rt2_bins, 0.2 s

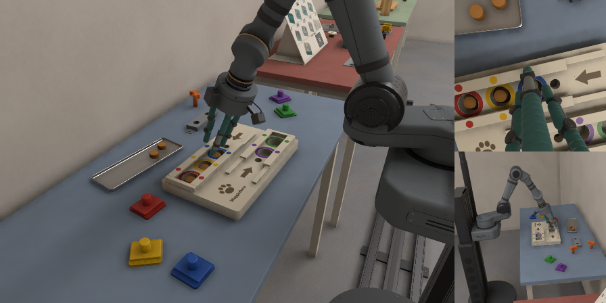R 578 61 62, 35 -2 -93, 43 -89 18, 38. Base. Camera 161 763 555, 40 -74 -54, -88 -47 0

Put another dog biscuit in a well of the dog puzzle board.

0 130 128 135 122 129 144 179 128 128 128
